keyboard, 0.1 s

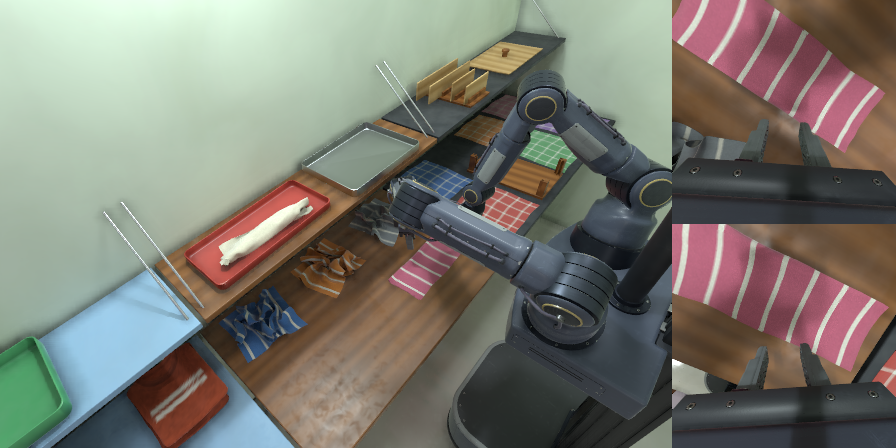R 313 928 850, -13 99 4, 24 -1 97, 38. L 162 927 871, 13 99 -4, -24 -1 -97, 37. Base. Camera 1013, -7 69 73, 100 10 0

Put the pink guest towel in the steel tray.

R> a4 s4 e3 L> d5 f1 w2 e3 z3
